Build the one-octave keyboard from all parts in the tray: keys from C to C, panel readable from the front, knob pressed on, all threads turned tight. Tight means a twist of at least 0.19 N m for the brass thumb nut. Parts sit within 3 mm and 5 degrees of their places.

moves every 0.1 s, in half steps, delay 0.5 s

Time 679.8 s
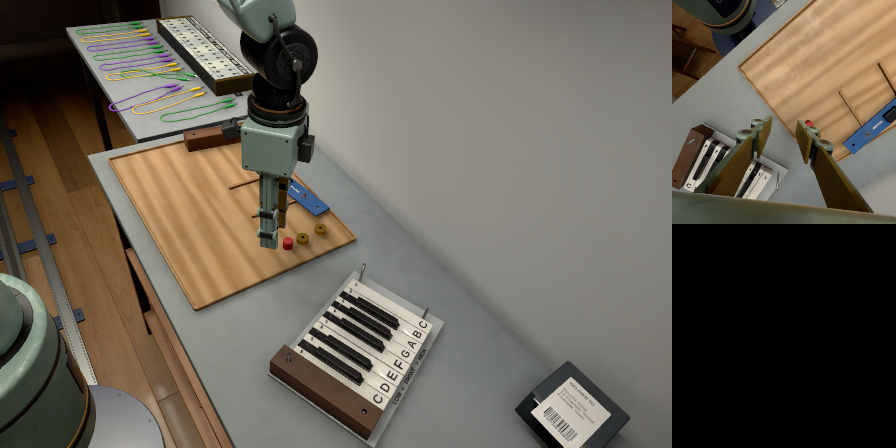C543 R493651405502600497515503599049e436469372

R450500615506474503500
R452502618505474505500
R452502618505474505500
R452502618506474503500
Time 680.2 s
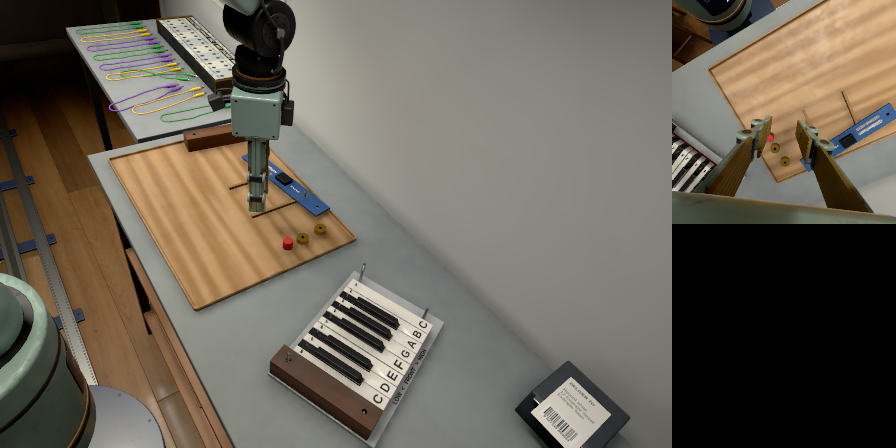C543 R483651429501600498497502600049e432470384

R450502615506476503500
R452502618506476503500
R454504618506476503500
R452504618506480503500
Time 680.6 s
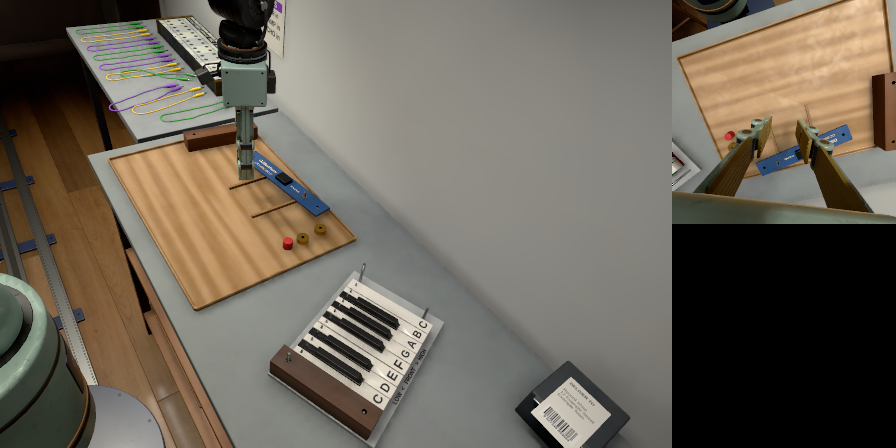C543 R474651450502600498480503598049e428473397

R452508616504486503500
R456514608504490503500
R460520597506492503500
R469528576
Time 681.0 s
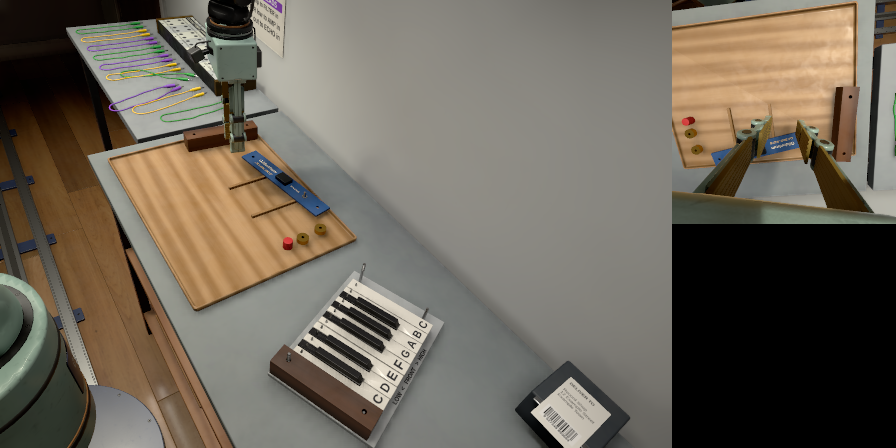C543 R463651478501600498461502592049e423478410

R479534555
R489534531504500501500
R496526512
R500516500
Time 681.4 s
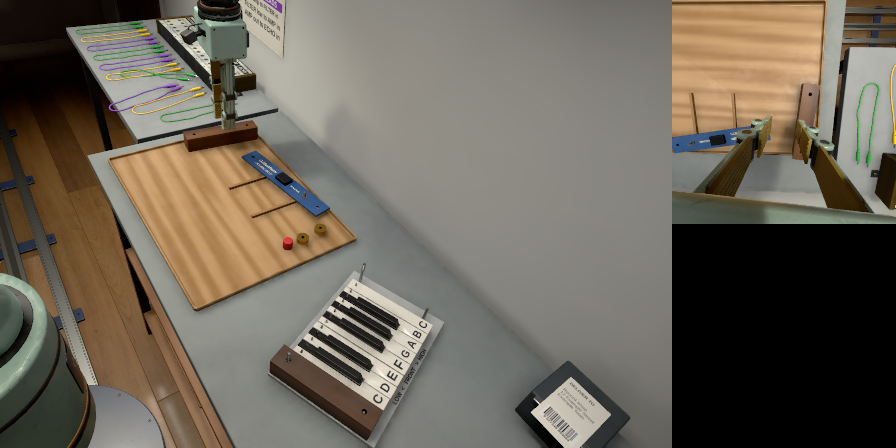C543 R453653501501600498452502588049e420484424

hold
hold
hold
R500506502
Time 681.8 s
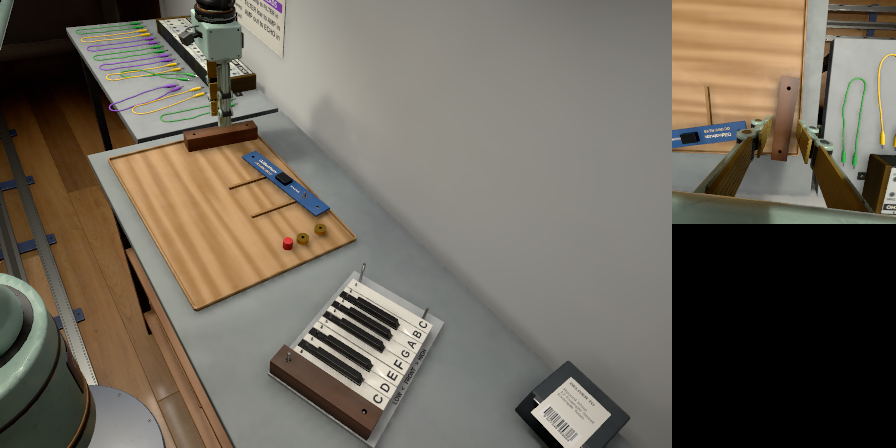C543 R449659511500600498451502587049e419491434

R500512502
R500520500
R500522500
R500522500
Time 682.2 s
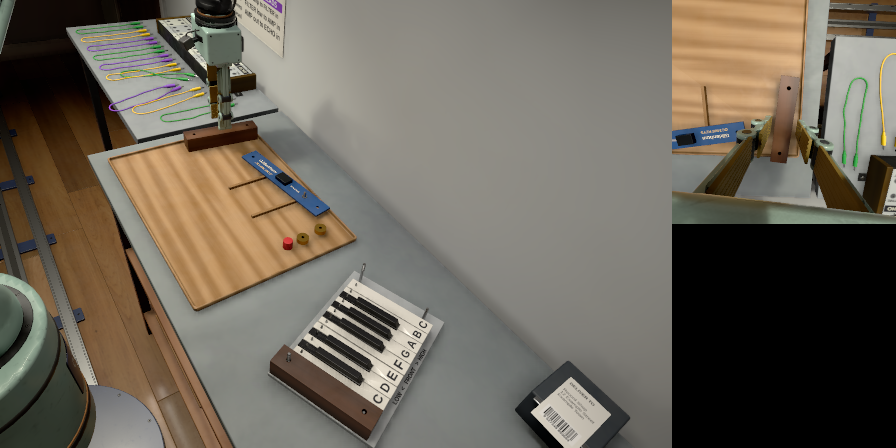C543 R450660511500600500451500587049e419491435

R500520500
R500514500502500500500
R500508500
R500502498
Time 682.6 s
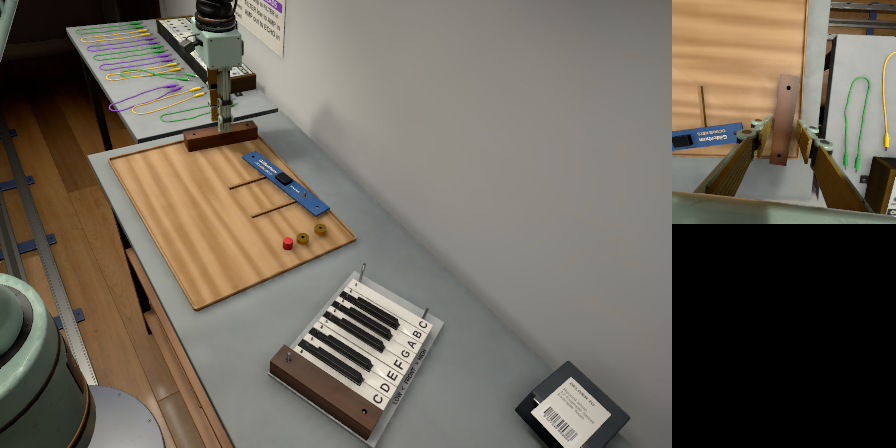C543 R450663511500600500451500587049e420492436

R500502500
hold
R500500500500500500479
hold
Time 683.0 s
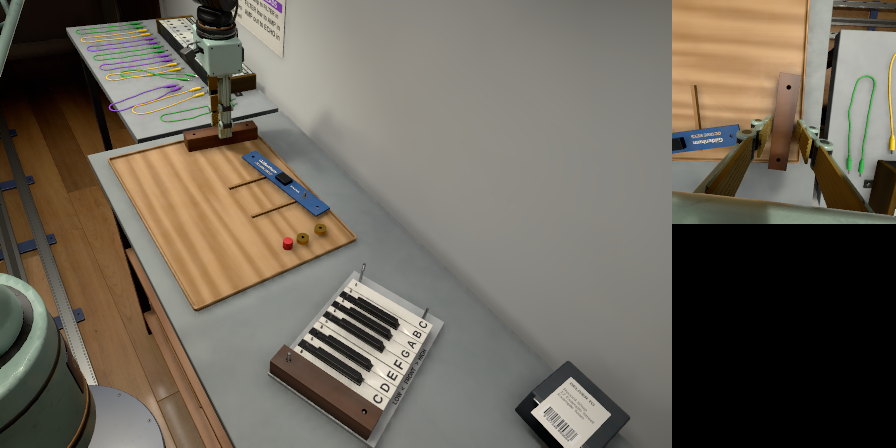C543 R450667511500600501451500587049e421494438

hold
hold
hold
hold
hold
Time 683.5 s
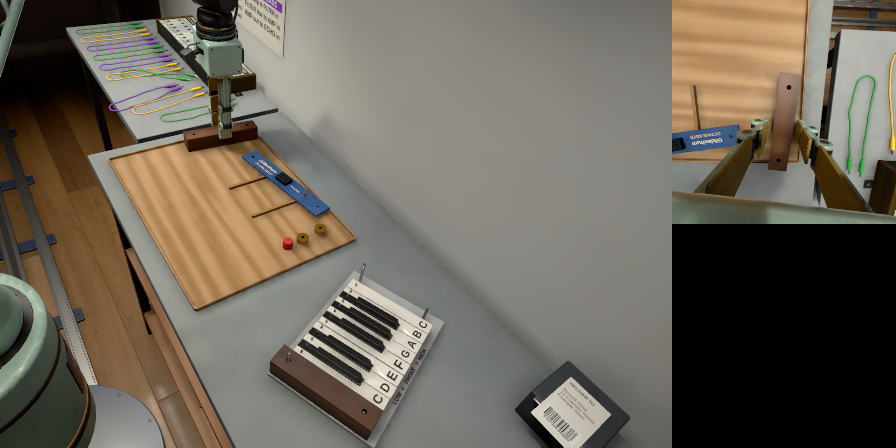C543 R450667511500600501451499587049e421494438

hold
R500486500
R500468498
R503442494
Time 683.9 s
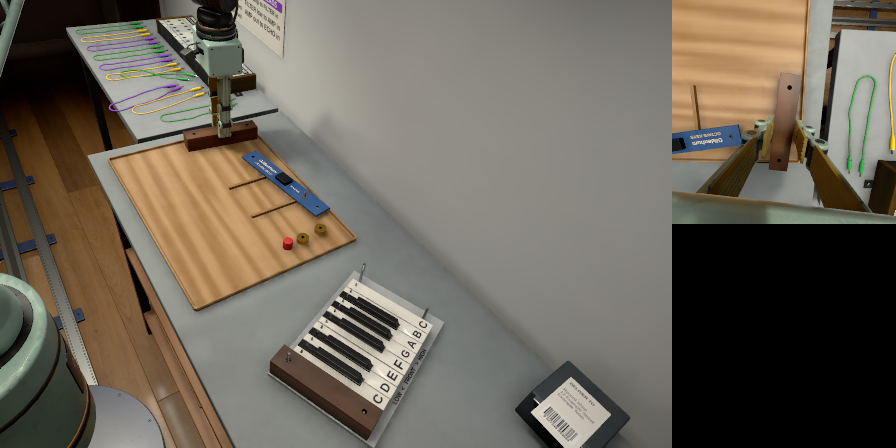C543 R450667511500600501451499587037e421494438

R510424488500502500500
R522416475498506502500
R535422461498508502500
R550436443498512502500
R563448427500516500500
R573466415498522500500
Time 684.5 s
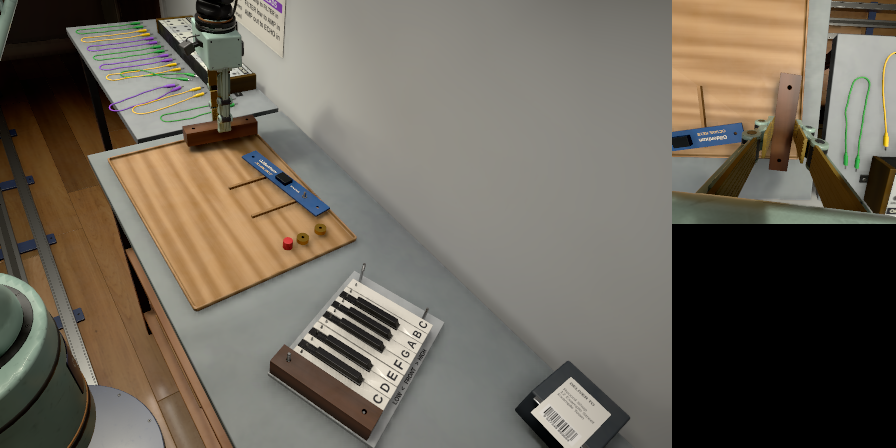C543 R450661511500600501451499587037e419491434

R578480410496526499500
R580492408496526497500
R581498406496526497500
R581500404496528497500
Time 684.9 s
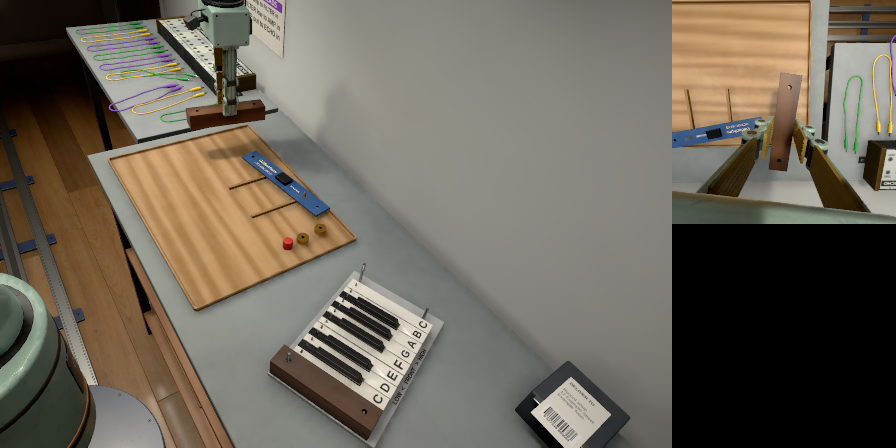C543 R457645503499600501456499590037e420483421

R581500406496528497500
R581502406496528497500
R581500406496528497500
R581500406496528497500
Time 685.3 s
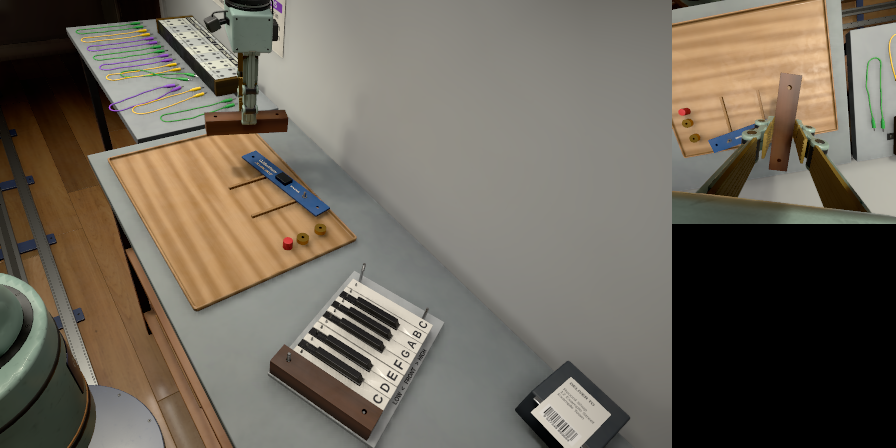C543 R473640484499600502472498596037e425477408

R581500406494528497500
R581500406494528497500
R581500406496526497500
R581500404496526497500
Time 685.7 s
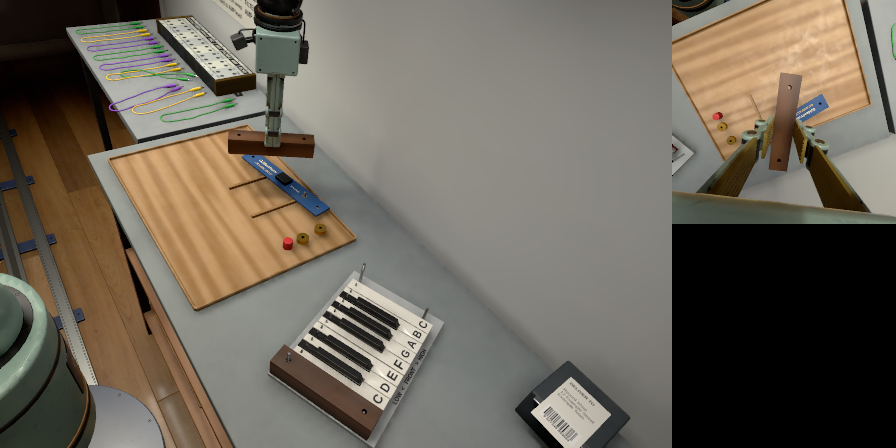C543 R487640466499600502490498599037e432475397

R581502406496528497500
R580502408496528497500
R583500406496528497500
R583500406494526497500
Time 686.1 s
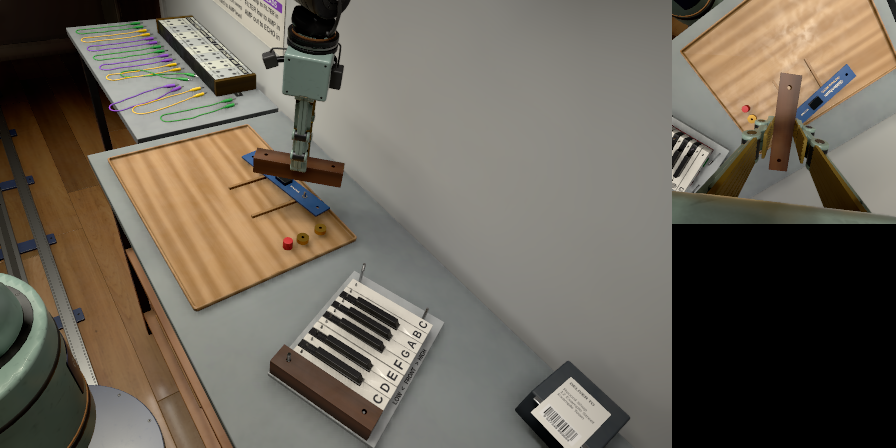C543 R506639444499600502513498599037e440475388

R581502406494524497500
R583504406496522497500
R581508406496518497500
R575514413496512497500
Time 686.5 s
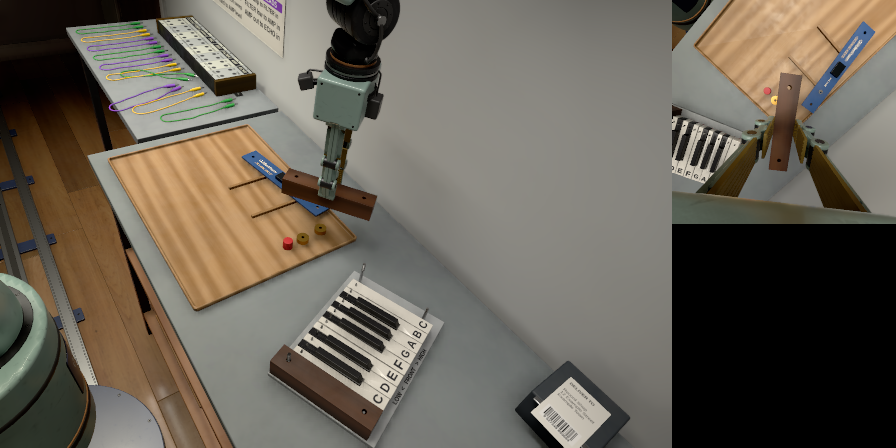C543 R523640424499600502532498595037e448475379

R567520424497508495500
R552528442
R535536459
R520534479
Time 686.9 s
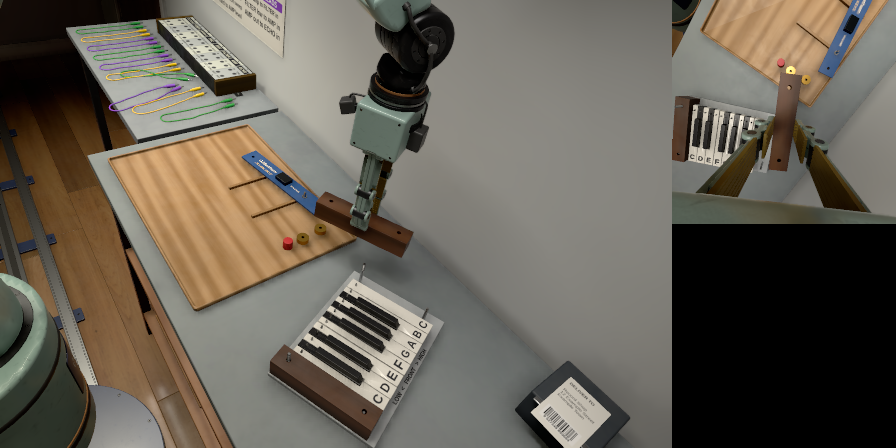C543 R540640404499600502548499587037e458478371

R507524493
R502514500
R500506502
hold
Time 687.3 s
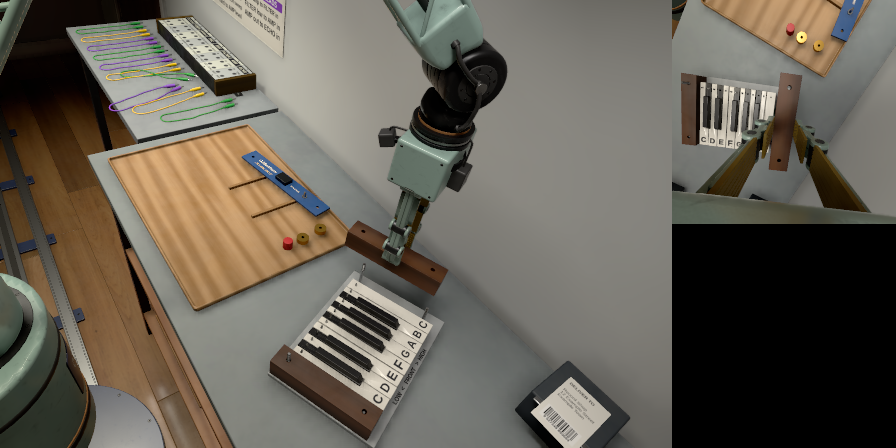C543 R554643388499600502554499584037e467482364

hold
hold
R502502500500502502500
R502504500
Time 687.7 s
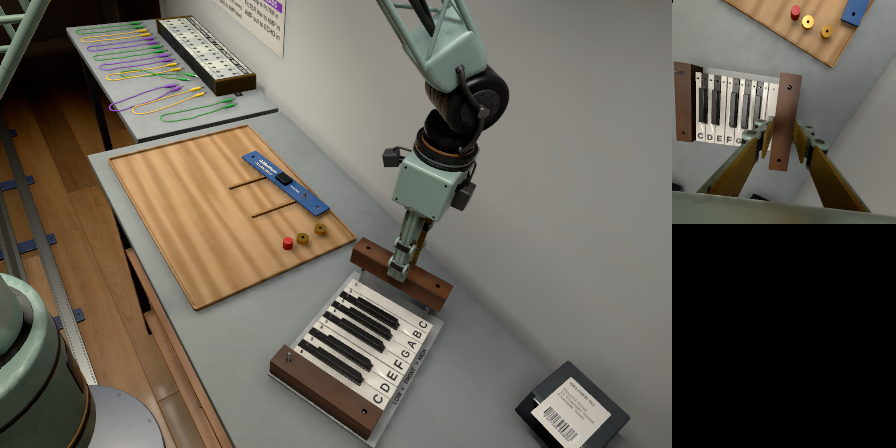C543 R556649385500600500554500584037e471485364

R502508500
R500510500
R500512500
R500510500
R500510500
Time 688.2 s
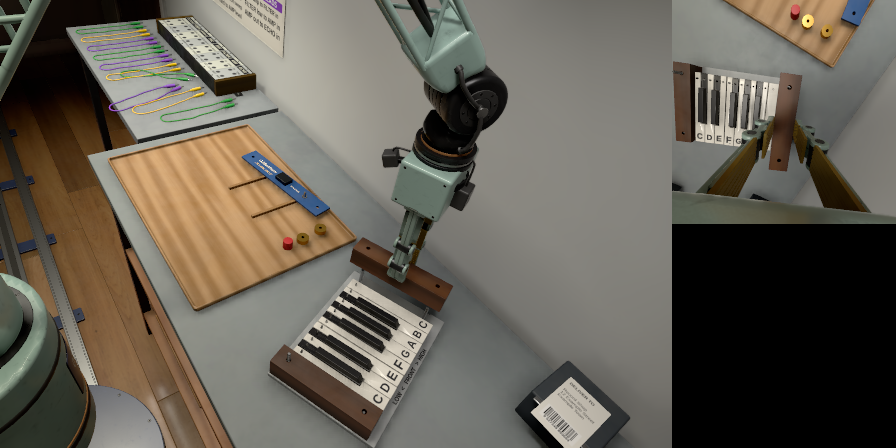C543 R556649385500600500554500584037e471485364

R498510500
R498512500
R500510500
R500512500
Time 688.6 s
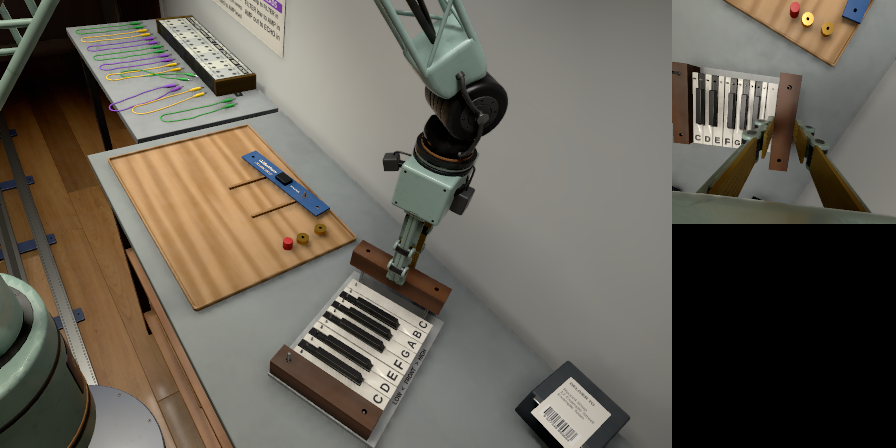C543 R556651385500600500555500584037e473486364

R500510500
R500510500
R500510500
R500510500
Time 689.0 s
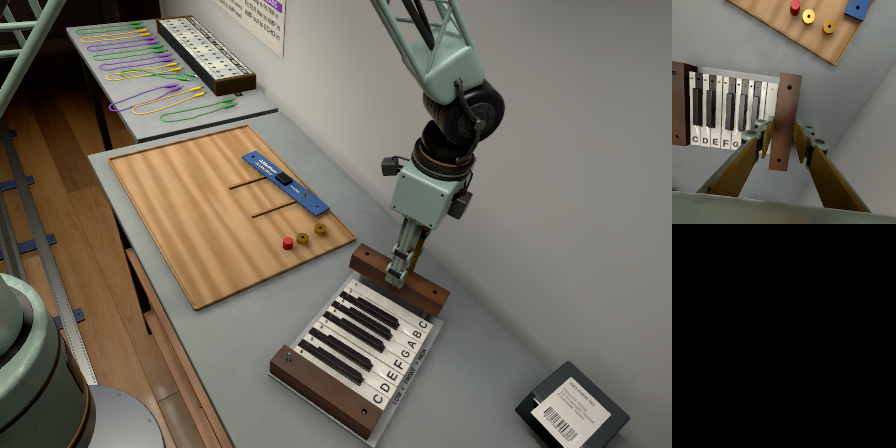C543 R556654385500600500555500584037e474487364

R500510500
R500510500
R500512500
R500510500
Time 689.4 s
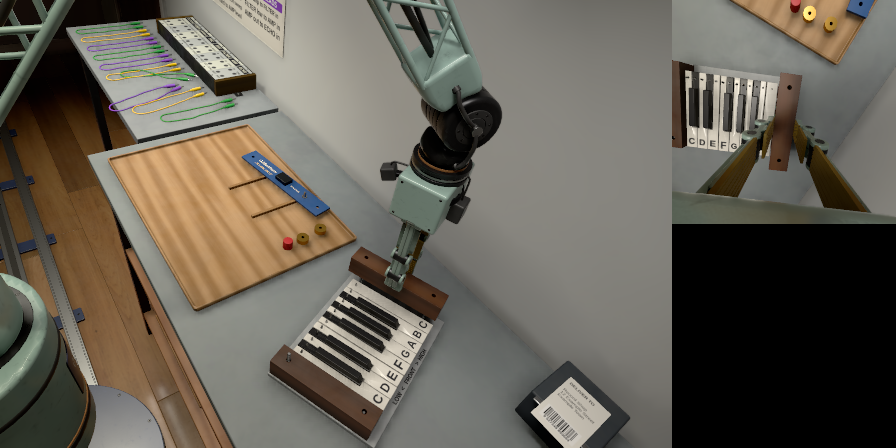C543 R556656385500600500555500584037e476488365

R500510500
R500510500
R500512500
R500510500
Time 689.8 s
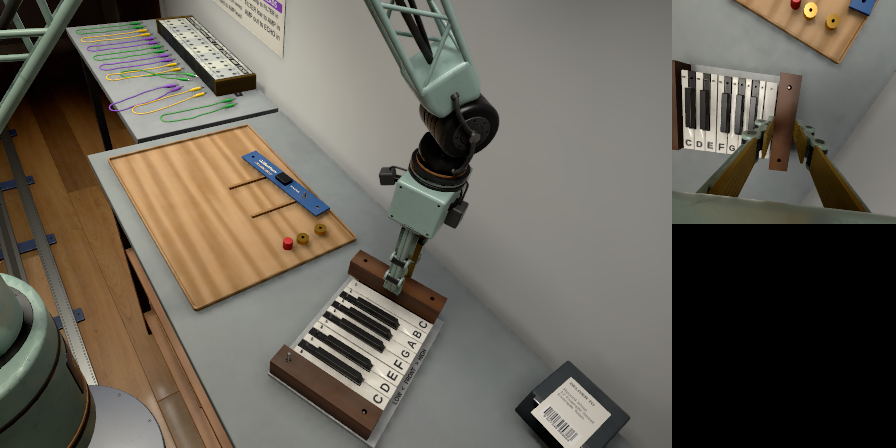C543 R556659385500600500555500584037e477489365

R500510500
R500510500
R500510500
R500510500
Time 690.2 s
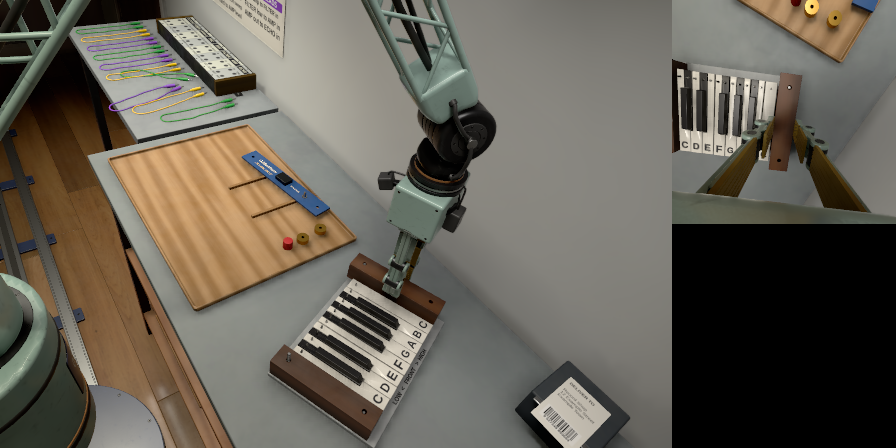C543 R556661385500600500555500584037e478490366

R500510500
hold
R498502500
hold
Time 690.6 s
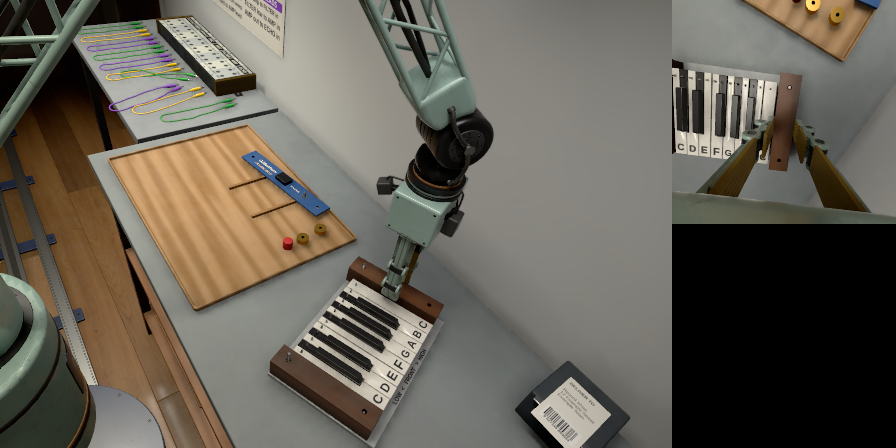C543 R556664385499600500555500584037e480491366

hold
R500502500500500500510
R500502500500500500505
hold
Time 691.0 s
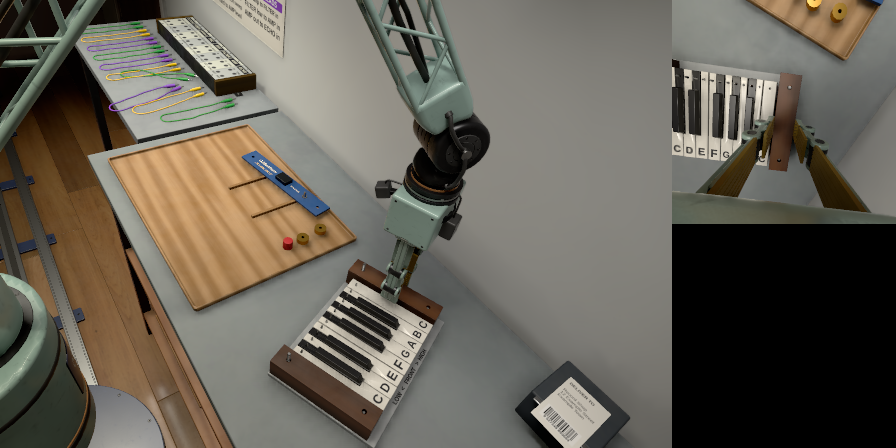C543 R556665385500600500555500584037e481492366

R500502500
hold
hold
R500484500
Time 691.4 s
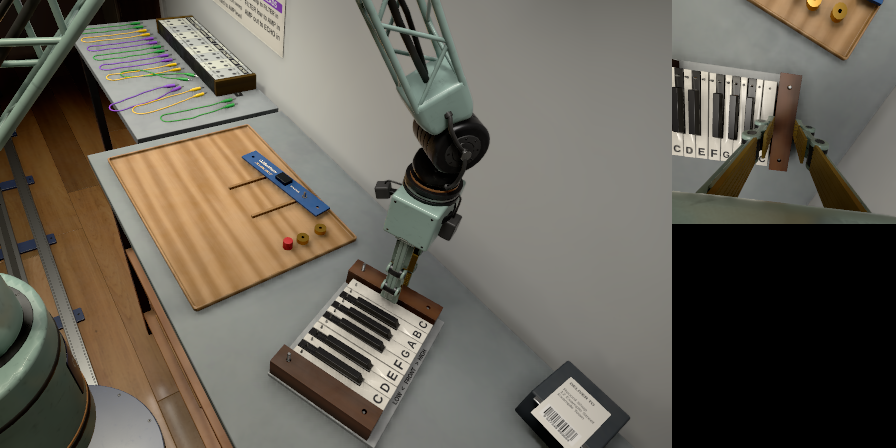C543 R556665385500600500555500584037e480492366

R497468504
R484454524
R468452547
R447460574500504502500
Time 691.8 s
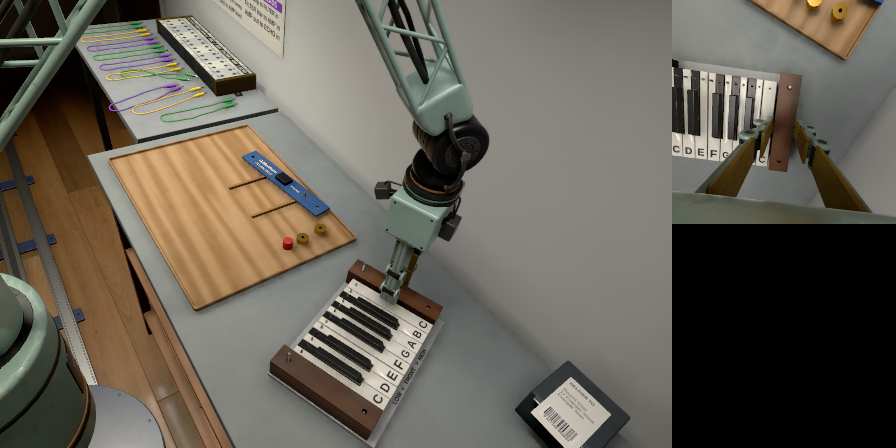C543 R556666385500600500555500584043e481492366

R434472592500506502493
R428488604500508502500
R426494605500508502500
R424500603502508502500
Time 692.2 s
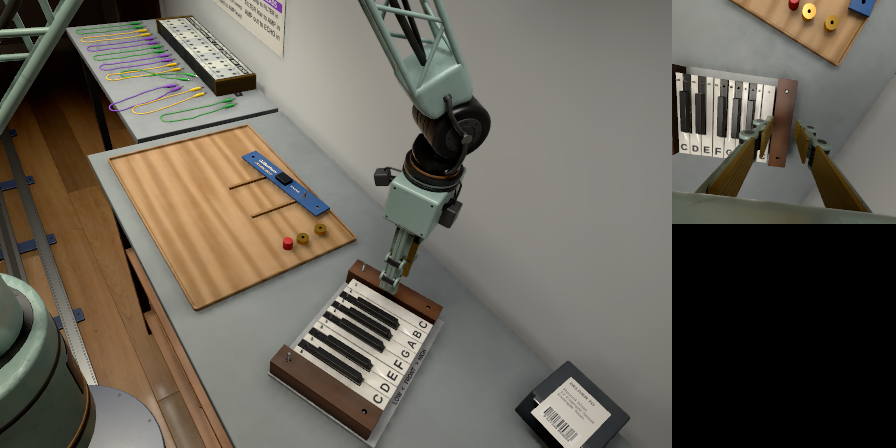C543 R554659388501600500555499584043e477489366

R424500605504508503500
R424500605504508503500
R426502605504508503500
R425502607504508503500
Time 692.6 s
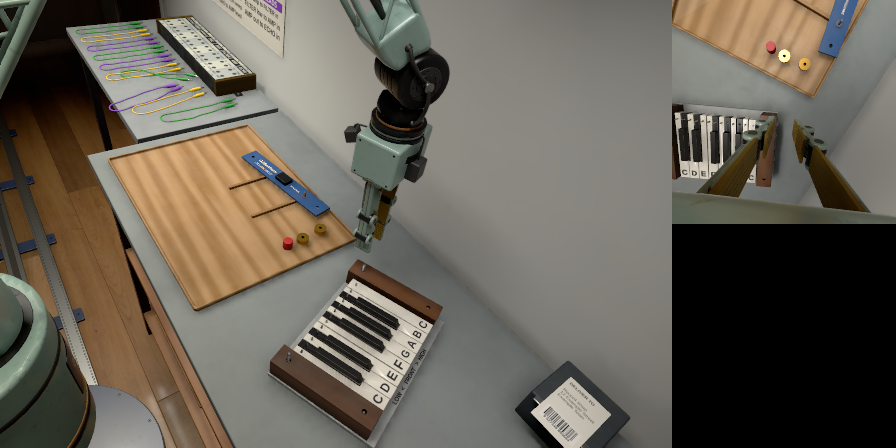C543 R540653408501600499559500581036e466484375

R425500607504510503500
R425502607503510505500
R426508605503508505500
R429516600504506503500
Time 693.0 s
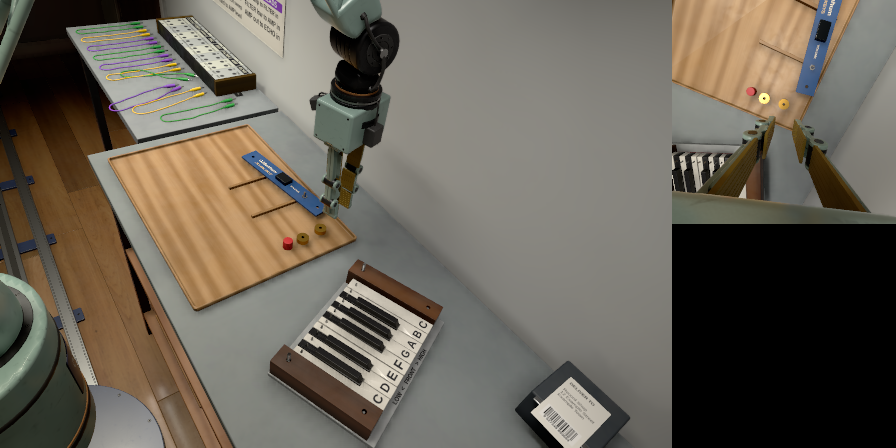C543 R524653430501600498563500577036e457482387

R436526589504504503500
R452536567
R468544547
R484540524
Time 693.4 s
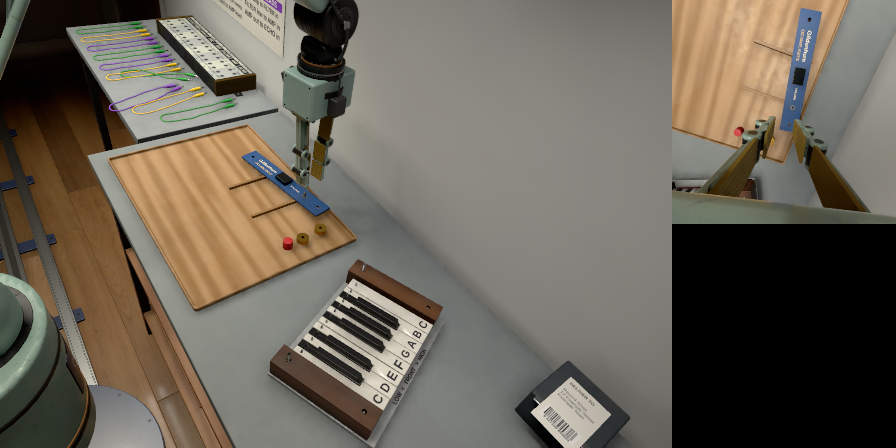C543 R509653452501600498569501573036e449482399

R494532509
R500516500
hold
hold
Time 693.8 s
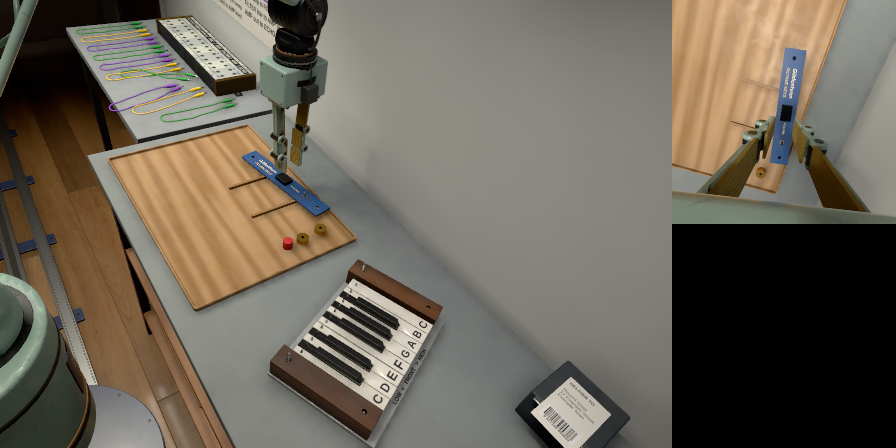C543 R496659469501600498570501571036e444486411

hold
R500508500502502500500
R500514500
R500520498
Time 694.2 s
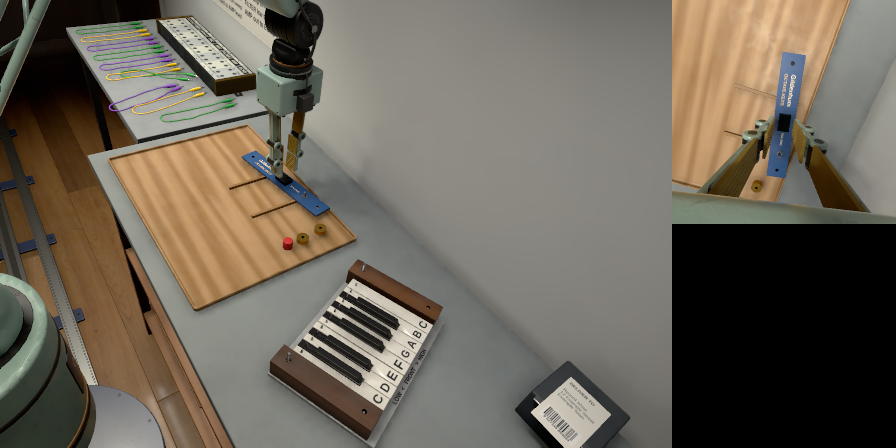C543 R495665471500600499570501571036e446489415

R500524500
R500524500
R500520500
R500512500
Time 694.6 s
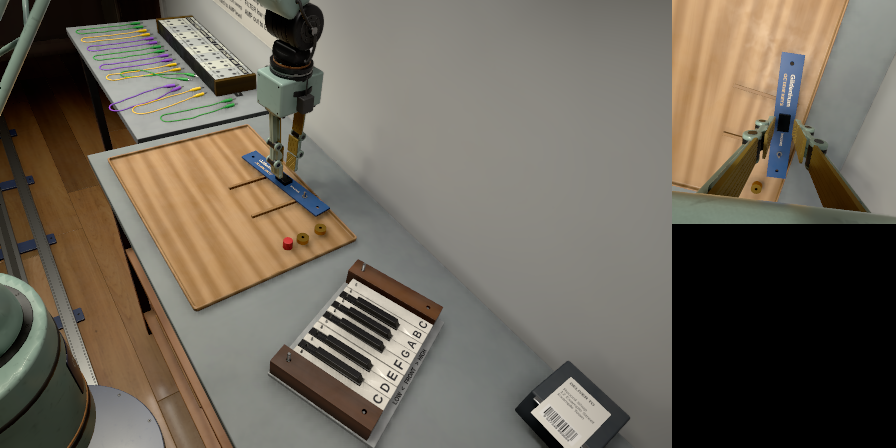C543 R495666471500600500571500571036e446489415

R502508500
hold
R500500500
R500500500500500500483
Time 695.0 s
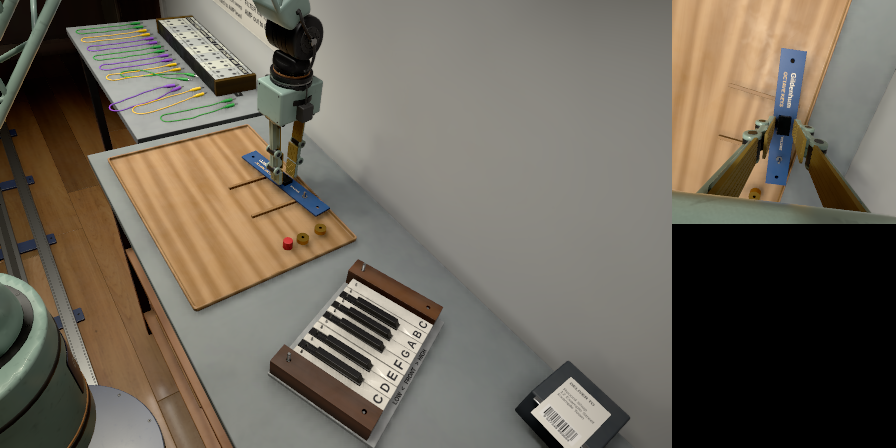C543 R495670471499600500571500571036e448491417

hold
hold
hold
hold
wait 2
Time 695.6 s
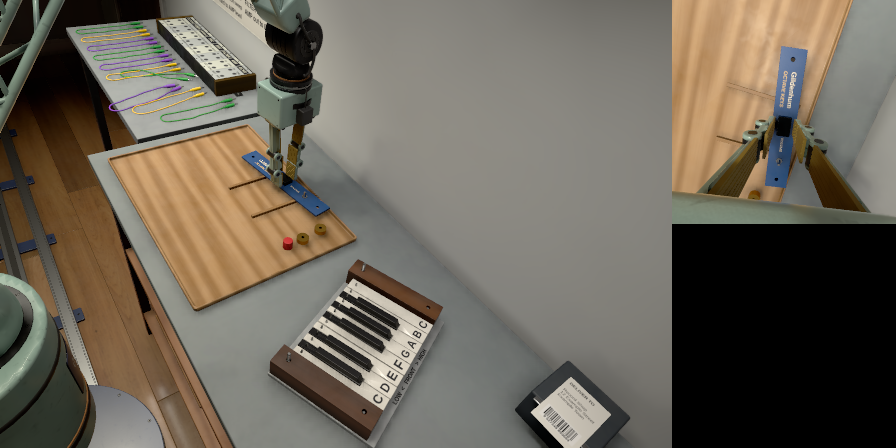C543 R495672471500600500571500571036e449492418

R500500500500500500490
hold
hold
hold
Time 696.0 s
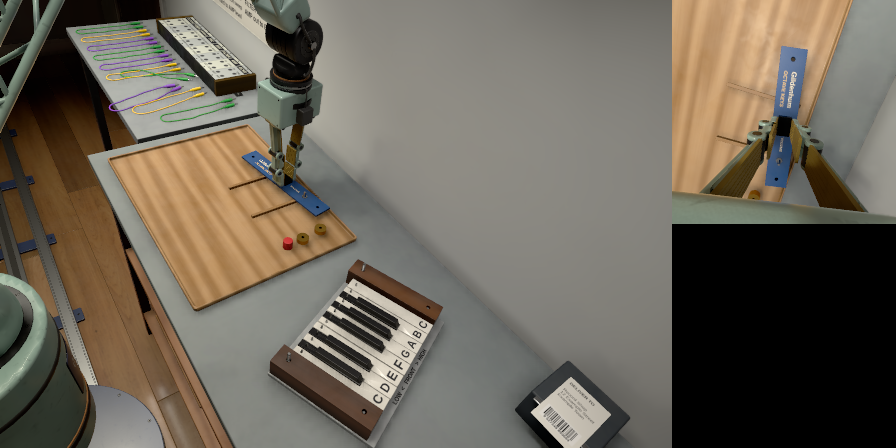C543 R495672471500600500571500570025e449492418

hold
R500486500
R500468500
R501440492500496500500
R505422481500490500500
R511416461500480500500
R518424442500468500500
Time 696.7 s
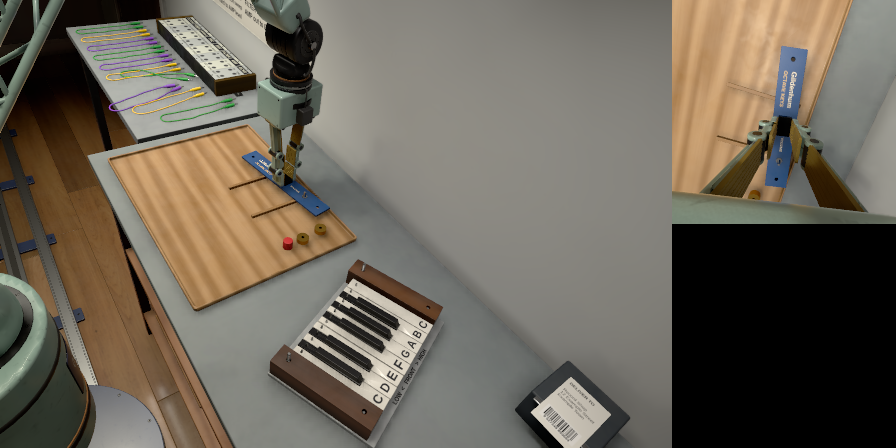C543 R495672471500600500571500571025e449492418

R524442419498456502500
R528456405498446500500
R529474397496442499500
R530484393496442499500
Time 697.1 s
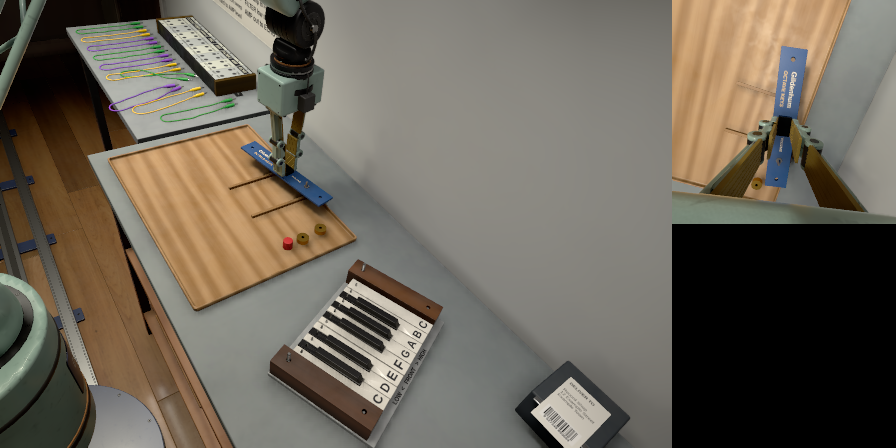C543 R496661469500600501568499573025e445486411

R530496395496442499500
R530500395496442499500
R530500393496442499500
R532500394494442499500
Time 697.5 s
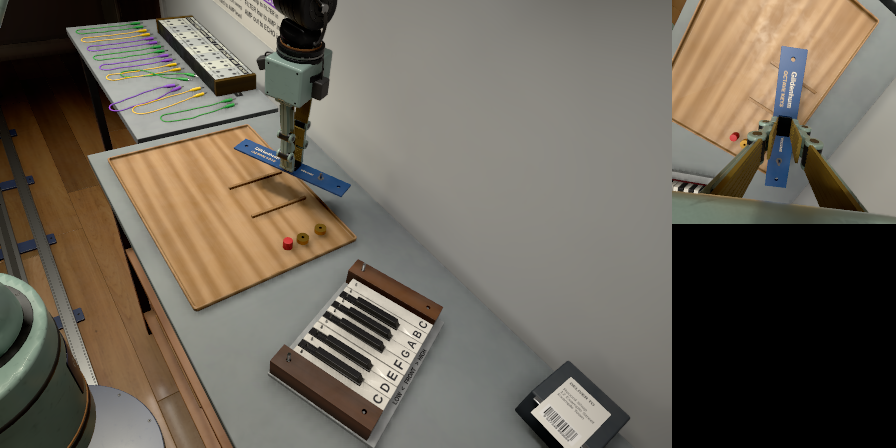C543 R500648454500600502543498590025e441478396

R530502395494442497500
R529500397496444497500
R528500395496444497500
R530500395496444499500
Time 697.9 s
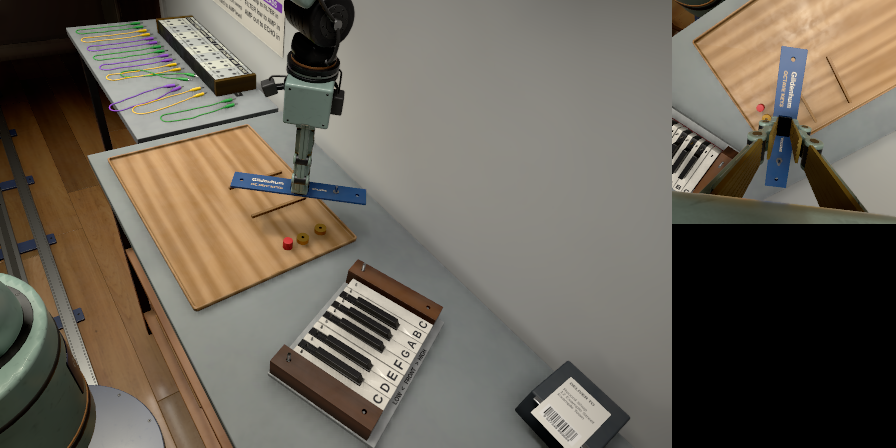C543 R506646431499600502500498600025e442474384

R532504396494444499500
R532506392494446499500
R530512395494458497500
R527520401496470497500
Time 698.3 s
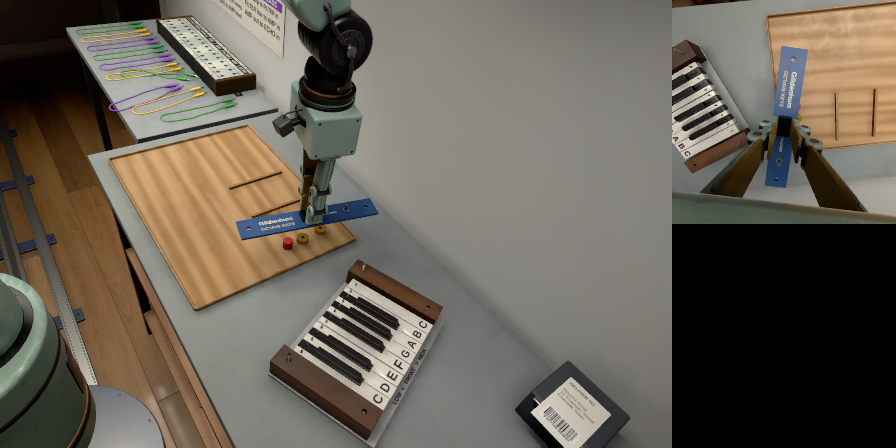C543 R513646409500600502458498591025e444472373

R523530423496484499500
R517536446494494499500
R509532471
R502526490
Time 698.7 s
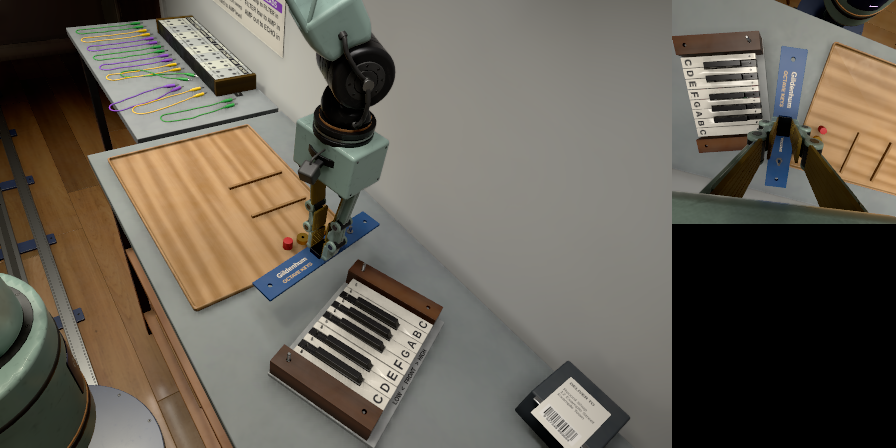C543 R519646387499600502425498566025e447472362

R500514500
hold
hold
hold
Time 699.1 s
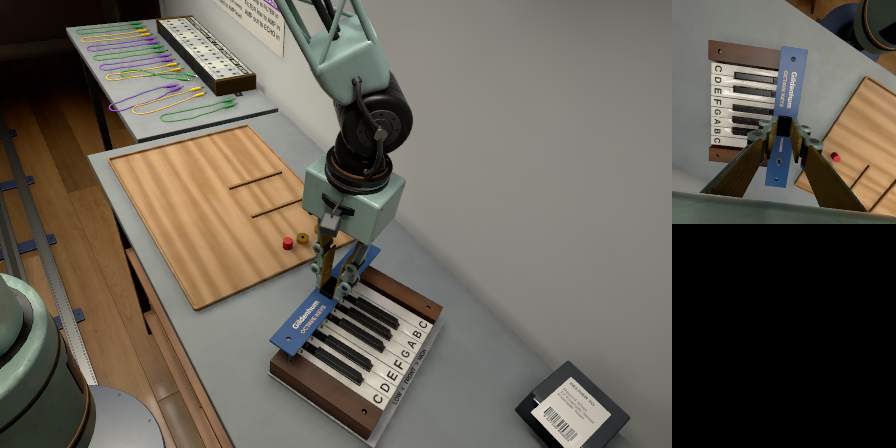C543 R524652370499600502416498555025e454474355

R500500500
R502502500
R502504500
R500508500
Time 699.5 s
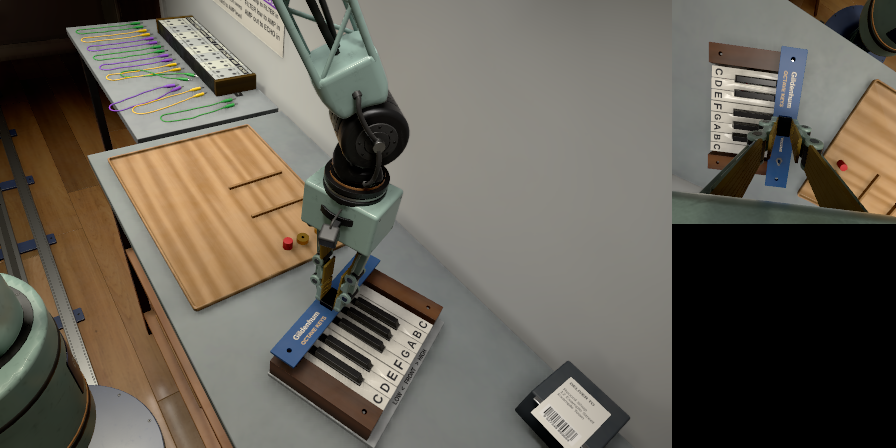C543 R524656369500600500416500555025e456475356

R500510500
R500510500
R500510500
R500510500
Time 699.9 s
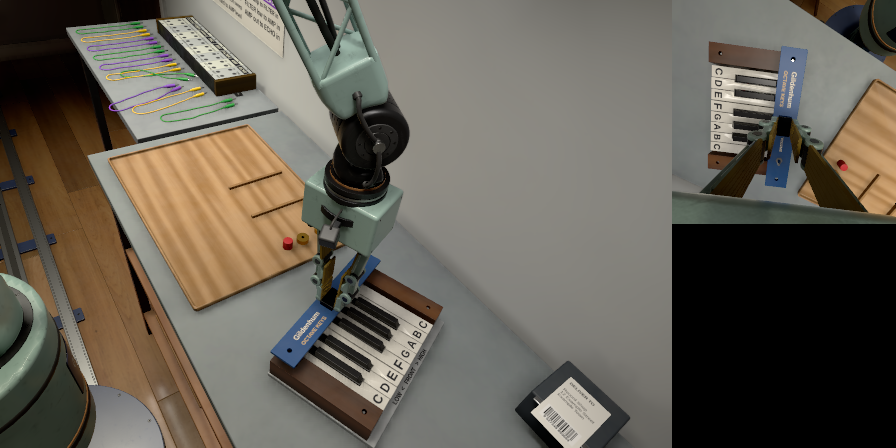C543 R524656369500600500416500555025e456475356

R500510500
R500508500
R500508500
R500510500
